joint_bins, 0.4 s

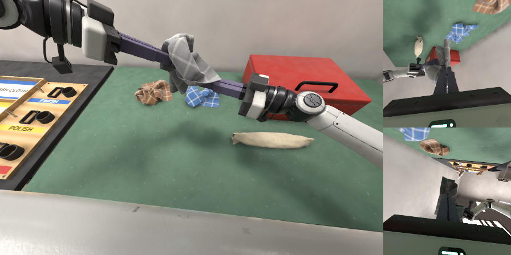R joints 50 52 -60 114 139 -19 -72, 479 5 1030, 30 95 0, -95 30 0, 2. L joints 110 69 -94 124 106 -40 -1, 477 108 1094, 48 -71 -52, 83 56 0, 4. Torso joints 310. Base. Head 6 54. Camera 142 7 1269, 58 6 -81, 10 -99 0

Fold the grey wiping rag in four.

126 110 154 90 140 48 119 0 107 131 141 110 184 116 47 0 127 128 128 128 128 128
